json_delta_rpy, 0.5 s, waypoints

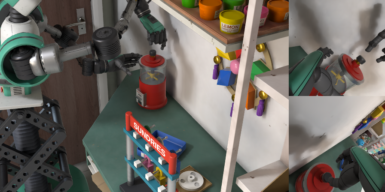R 580 -56 308, 1 1 -100, 54 -84 0, 30, tips 15 16 124, 15 78 126, 6 43 74, -10 40 66, -21 39 60. L 502 -22 196, 82 -54 -18, -55 -84 1, 96, tips 15 30 112, 21 -124 112, 4 -124 113, -13 -125 110, -29 -118 91. Base. Camera 71 -1569 1147, 24 79 -57, 96 -29 0

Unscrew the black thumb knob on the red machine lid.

{"right": {"position": {"x": -2.4, "y": -1.5, "z": 1.2}, "rotation": {"roll": 0.1, "pitch": -0.2, "yaw": 0.0}, "thumb": {"thumb_x": 0.1, "thumb_y": 0.1, "thumb_z": 0.0}, "index": {"index_x": 0.7, "index_y": 0.5, "index_z": 0.0}, "middle": {"middle_x": 0.2, "middle_y": 0.1, "middle_z": 0.0}, "ring": {"ring_x": -0.3, "ring_y": 0.1, "ring_z": 0.0}, "little": {"little_x": 0.4, "little_y": -0.7, "little_z": -0.5}}, "left": {"position": {"x": -2.2, "y": -1.3, "z": 1.0}, "rotation": {"roll": 0.1, "pitch": -0.1, "yaw": 0.1}, "thumb": {"thumb_x": 0.0, "thumb_y": 0.0, "thumb_z": -0.4}, "index": {"index_x": -0.1, "index_y": 0.0, "index_z": 0.2}, "middle": {"middle_x": 0.0, "middle_y": -0.6, "middle_z": -0.1}, "ring": {"ring_x": -0.1, "ring_y": -0.5, "ring_z": -0.4}, "little": {"little_x": -0.7, "little_y": -2.4, "little_z": -2.9}}, "base": {"forward": -1.0, "left": -0.7, "turn_left": 0.0}}
